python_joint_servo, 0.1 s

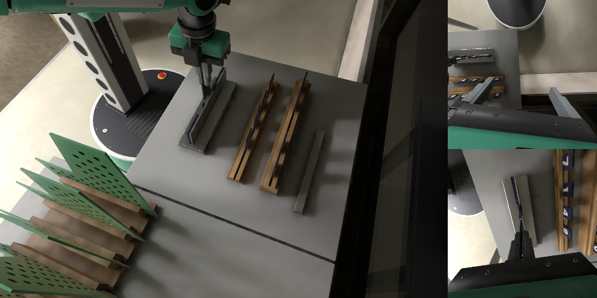R joints 120 32 -122 114 -71 67 -32, 513 -131 134, 0 0 -100, 98 21 0, 3. L joints 97 35 -64 110 -73 115 -99, 482 138 318, 0 0 -100, 0 100 0, 110. Torso joints 505. Camera 808 -466 593, -30 39 -87, 83 56 -3
right.servo_j([2.103, 0.561, -2.138, 1.984, -1.244, 1.171, -0.557])
right.gripper.move(0.003)
left.servo_j([1.695, 0.606, -1.125, 1.927, -1.273, 2.010, -1.731])
left.gripper.move(0.110)
torso.move(0.505)

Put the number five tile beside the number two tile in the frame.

right.servo_j([2.094, 0.564, -2.138, 1.981, -1.243, 1.167, -0.562])
right.gripper.move(0.000)
